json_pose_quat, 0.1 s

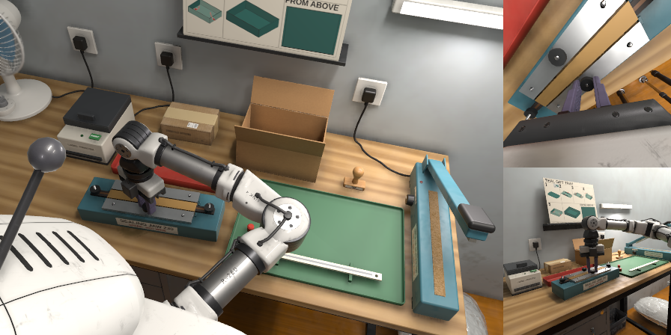R 626 157 84, -1 0 -100, -43 -90 1, 23. Base. Camera 58 -219 945, 66 14 -74, 26 -97 5
{"arm": {"position": [0.626, 0.157, 0.084], "rotation": [0.003, 0.976, -0.219, -0.002], "gripper": 0.023}, "base": [0.000, 0.000, 0.000]}

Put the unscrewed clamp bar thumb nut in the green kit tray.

{"arm": {"rotation": [-0.001, 1.000, 0.028, -0.004], "gripper": 0.013}}
